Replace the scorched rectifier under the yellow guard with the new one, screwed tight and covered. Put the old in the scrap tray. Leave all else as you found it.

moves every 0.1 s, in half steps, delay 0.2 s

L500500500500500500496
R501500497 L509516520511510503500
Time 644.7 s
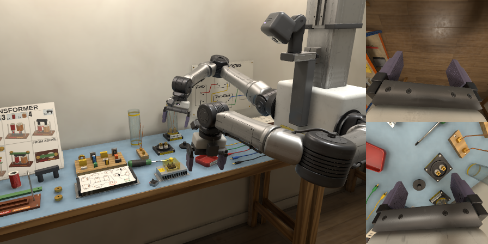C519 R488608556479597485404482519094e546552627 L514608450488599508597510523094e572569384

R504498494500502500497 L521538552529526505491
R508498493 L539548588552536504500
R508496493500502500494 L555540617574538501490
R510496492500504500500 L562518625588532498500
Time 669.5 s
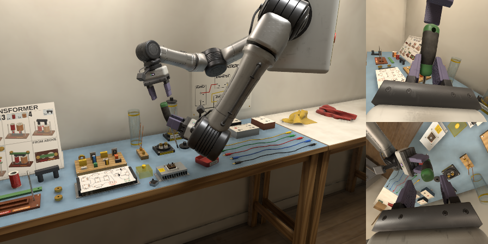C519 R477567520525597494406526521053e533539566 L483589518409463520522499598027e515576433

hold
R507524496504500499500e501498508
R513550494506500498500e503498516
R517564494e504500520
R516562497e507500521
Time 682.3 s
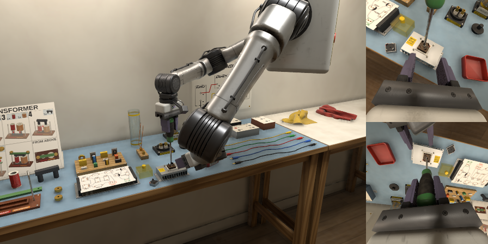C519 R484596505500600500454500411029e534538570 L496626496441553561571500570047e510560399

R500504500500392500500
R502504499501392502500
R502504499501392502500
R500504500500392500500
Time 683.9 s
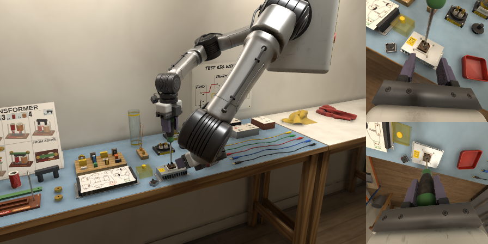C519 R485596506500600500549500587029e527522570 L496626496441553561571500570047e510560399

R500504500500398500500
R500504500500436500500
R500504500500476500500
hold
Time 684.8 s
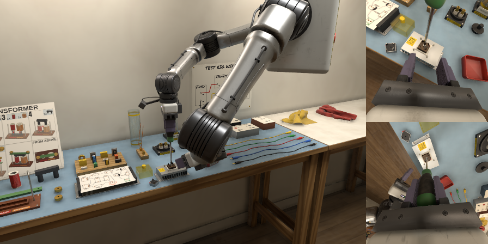C519 R484595506500600500483500599029e526519569 L496626496441553561571500570047e510560399

R502500499500604500500
R500500500500606500500
R501500502500606500500
R503500501500608500500
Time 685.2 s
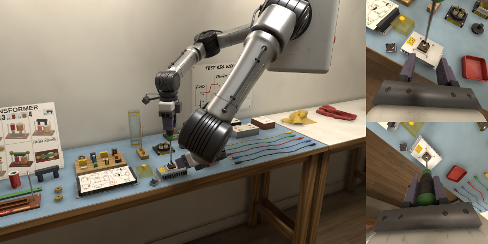C519 R484594506500600500543500590029e527521570 L496626496440553561571500570047e510560399

R503500497501606502500e503508501
R502500499500606500500
R499500498500606500500
R500500500500608500500
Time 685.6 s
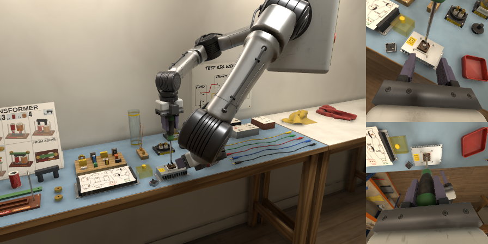C519 R485594506500600500595500532029e528524571 L496626496441553561571500570047e510560399

R501500497500608500500e504512499
R499500498500608500500
R499500498500608500500
R499500498500606500500
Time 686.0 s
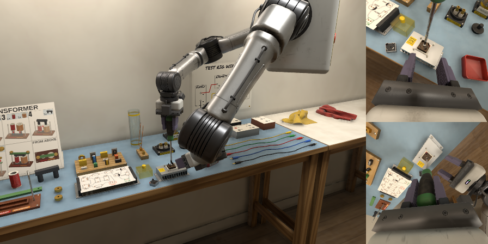C519 R485594505500600500589500454029e529527571 L496626496441553561571500570047e510560399

R499500498500606500500e509518501
R498500501500606500500
R500500500500608500500
R500500500500606500500e508518499
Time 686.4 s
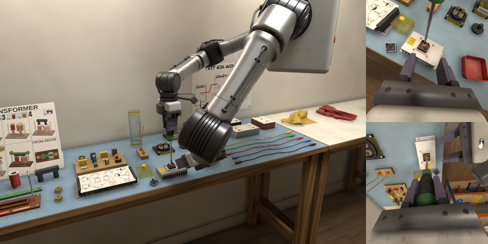C519 R485594505500600500528500404029e531532571 L496626496441553561571500570047e510560399

R497500499500606500500
R496500501500608500500
R499500498500608500500
R502500499501606502500e509520497
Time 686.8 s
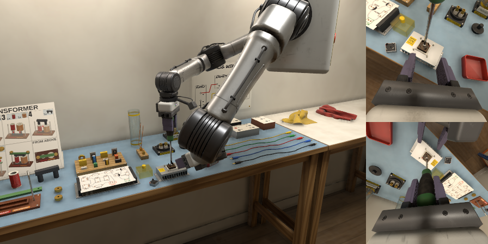C519 R484594505500600500451500413029e533537570 L496626496441553561571500570047e510560399

R502500499501606502500
R499500503500600500500
R500508500500562500500
R498514501500516500500
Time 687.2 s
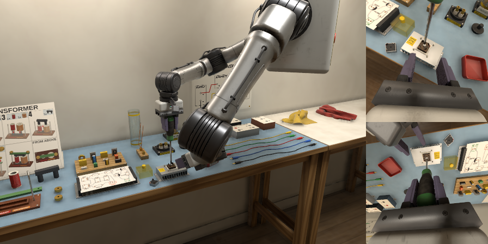C519 R484594505500600500403500474029e535542569 L496626496440553561571500570047e510560399

R500510500500458500500
R501504502498414501500e488478508
R501504502498396501500
R499504498500392500500
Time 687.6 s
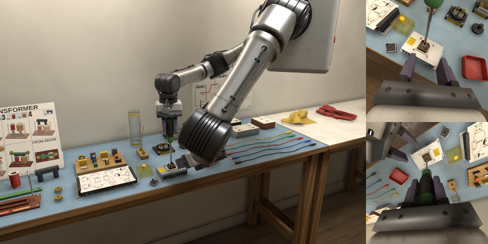C519 R484596505500600500404500471029e535541569 L496626496440553561571500570047e510560399

R501504497501392502500e487474504
R503504497501390502500
R501504502498390501500 L500500500
R501504502498392501500
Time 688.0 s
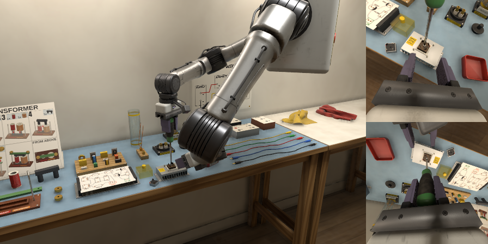C519 R484596505501600500454501411029e532536570 L496626496441553561571500570047e510560399

R503504501499392503500e489474504
R502504499501390502500
R500504500500390500500
R500504500500392500500
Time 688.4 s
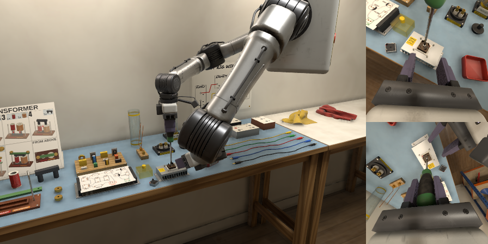C519 R485596505500600500532500405029e530530571 L496626496440553561571500570047e510560399

R504504499501392502500
R504504499501390502500e491478499
R500504500500390500500
R500504500500390500500
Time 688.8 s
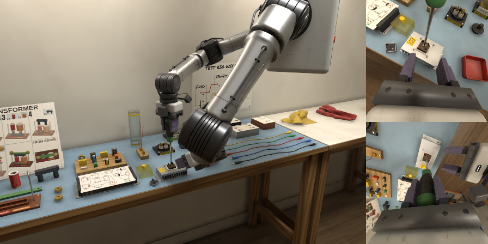C519 R485596505500600501590500457029e528527570 L496626496441553561571500570047e510560399

R500504500500390500500
R501504504498392501500e494484500
R501504504498392501500
R500504500500390500500
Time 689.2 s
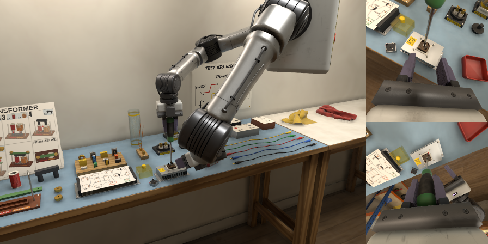C519 R485596506500600500594500535029e527523570 L496626496440553561571500570047e510560399

R498504501500390500500
R498504501500392500500e494486496
R502504499501392502500
R502504499501398502500
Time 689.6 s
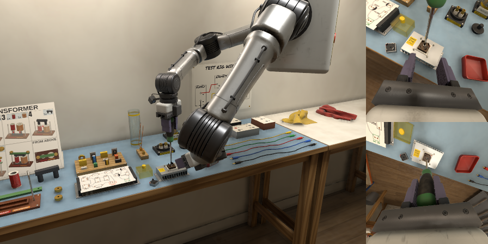C519 R484596506501600500539500592029e526521570 L496626496440553561571500570047e510560399

R498504501500436500500
R501504502500476500500
hold
hold
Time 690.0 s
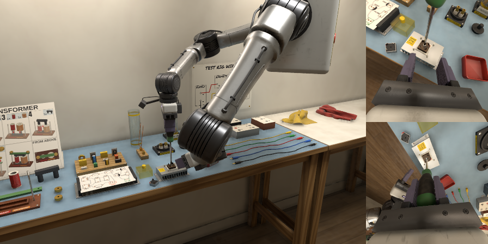C519 R484596506501600500483500599029e526520569 L496626496440553561571500570047e510560399

R500496500
R500488500500508500500
R500488500500544500500e498492501
R501496502500584500500e501500502
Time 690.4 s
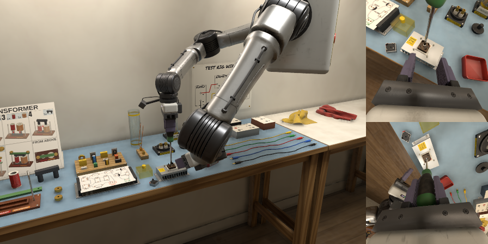C519 R484595506500600500483500599029e526519570 L496626496441553561571500570047e510560399

R502500499500602500500
R502500499500606500500
R500498500500608500500e503510501
R500500500500608500500
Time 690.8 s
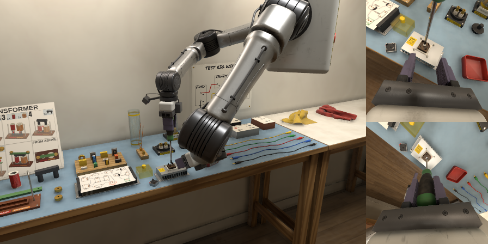C519 R485594506500600500543500590029e526520570 L496626496441553561571500570047e510560399

R500500500500608500500
R500500500500608500500e505512503
R500500500500606500500
R499500498500606500500
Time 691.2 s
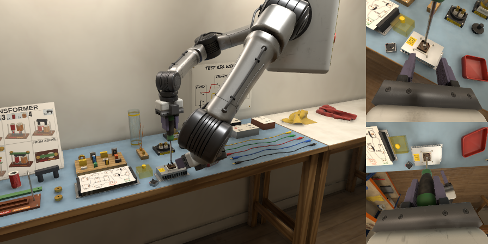C519 R485594506500600500595500531029e527523571 L496626496441553561571500570047e510560399

R501500497500608500500e504514501
R501500497500608500500
R499500498500606500500
R499500498500606500500e506514500
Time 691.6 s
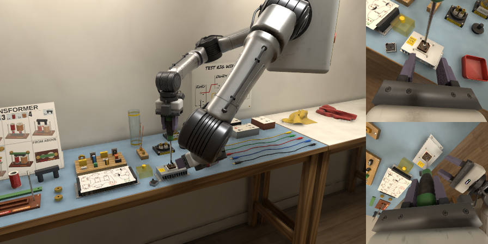C519 R485594505500600500589500454029e528526571 L496626496441553561571500570047e510560399

R498500501500608500500
R500500500500608500500
R499500498500606500500
R499500498500606500500e509518501
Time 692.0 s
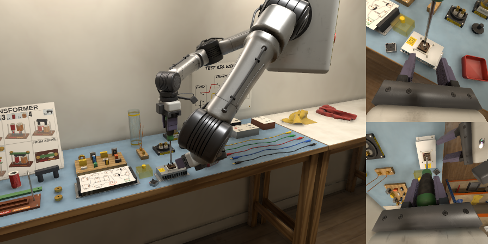C519 R485594505500600500528500404029e530530571 L496626496440553561571500570047e510560399

R498500501500608500500
R502500499501606502500
R502500499501608502500e510522499
R497500499500608500500
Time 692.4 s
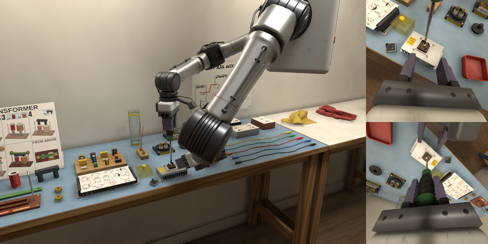C519 R484594505500600500451500413029e532535570 L496626496441553561571500570047e510560399

R498500501500606500500
R500502500500598500500e512520498
R501508502500564500500
R498512501500516500500
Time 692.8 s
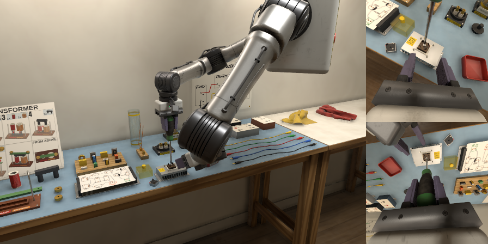C519 R484594505500600500403500474029e534540569 L496626496441553561571500570047e510560399

R499510498500458500500
R499504498500416500500
R503504501498396501500
R503504501498392501500e490474509
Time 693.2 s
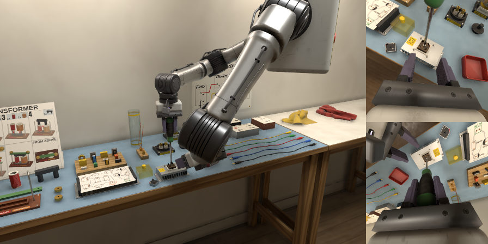C519 R484596505501600501404501471029e534539569 L496626496440553561571500570047e510560399

R502504499500390500500
R500504500500390500500
R504504499501392502500
R503504501499392503500e489476506
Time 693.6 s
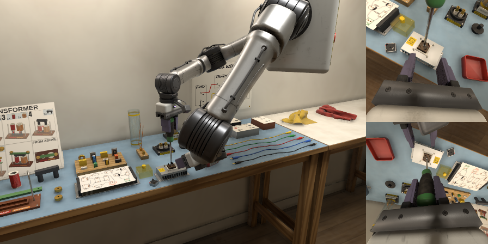C519 R484596505501600500463500407029e532534570 L496626496440553561571500570047e510560399

R500504500500390500500
R500504500500392500500
R502504499501392502500
R501504502498392501500e492480501
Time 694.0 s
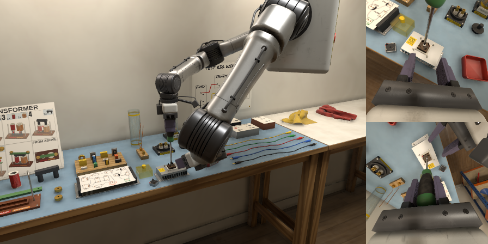C519 R485596505501600500532500405029e530530570 L496626496441553561571500570047e510560399

R500504500500390500500
R502504499501390502500
R502504499501392502500
R500504500500392500500e496484499
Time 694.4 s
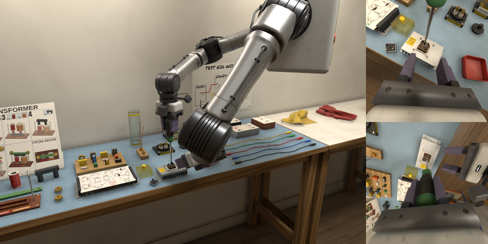C519 R485596505500600500590500457029e528526570 L496626496440553561571500570047e510560399

R500504500500390500500
R500504500500390500500
R499504503498392501500e496486499
R499504503498392501500
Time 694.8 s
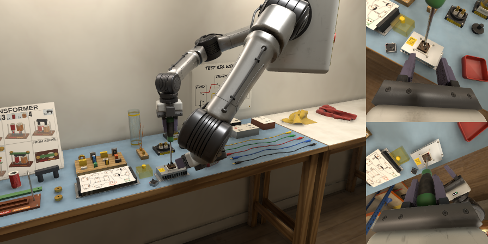C519 R485596506500600500593500535029e527523570 L496626496440553561571500570047e510560399

R498504501500392500500
R500504500501392502500
R502504499501392502500e495486497
R502504499501398502500
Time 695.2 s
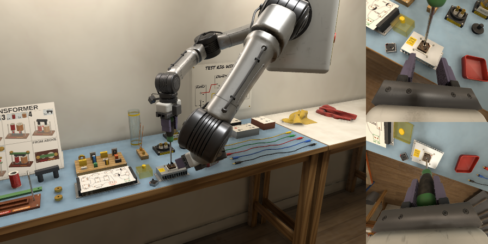C519 R484596506501600500540500592029e526520570 L496626496440553561571500570047e510560399

R498504501500434500500
hold
hold
hold
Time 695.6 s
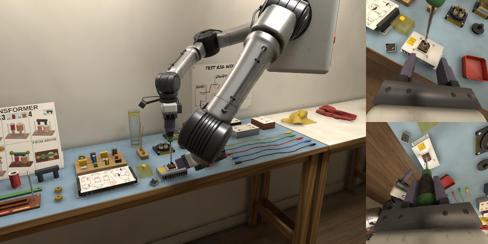C519 R484596506501600500483500599029e526519569 L496626496441553561571500570047e510560399

R500496500
R502488499501506502500
R502488499501544502500
R500496500500584500500e500500500
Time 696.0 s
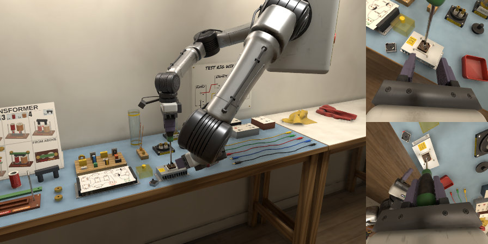C519 R484595506500600500484500599029e526518570 L496626496441553561571500570047e510560399

R501500502499602498500
R502500499500606500500
R503500501500606500500
R500500500500606500500e503508501
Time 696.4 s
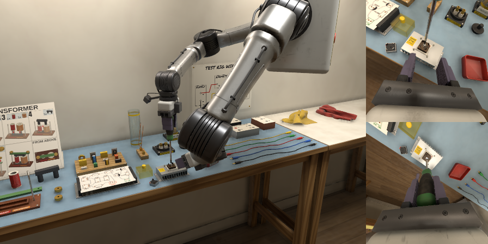C519 R485594506500600500552500585029e526519570 L496626496440553561571500570047e510560399

R500500500500608500500
R502500499500608500500
R502500499500608500500
R500500500500606500500e505512503
